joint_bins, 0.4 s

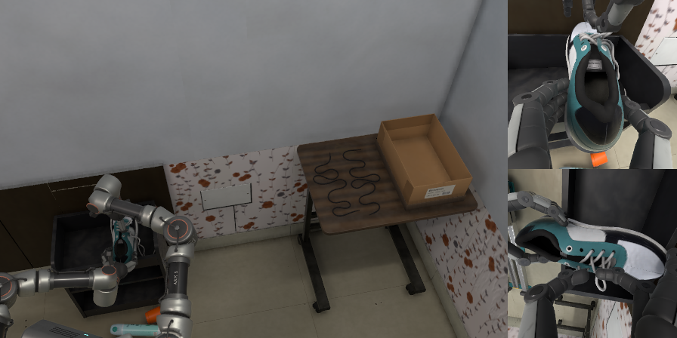R joints 102 27 -98 77 103 -91 46, 685 -218 537, -5 0 -100, 100 5 -5, 8, tips 0 -14 129, 23 102 129, 0 12 130, -23 103 129. L joints 98 -8 -110 92 -153 68 14, 603 -184 470, 84 -34 -43, -38 -93 0, 74, tips 0 48 145, 23 -41 147, 0 -43 147, -23 -48 147. Torso joints 188. Base. Camera -541 -318 2212, 60 -22 -77, -36 -93 -2

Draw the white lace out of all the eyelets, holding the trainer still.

123 129 128 130 124 131 121 16 128 128 128 128 128 128 128 128 128 128 128 128 128 128 128 128 128 128 128 120 128 128 128 128 128 128 128 128 128 128 128 128 128 128 128 128
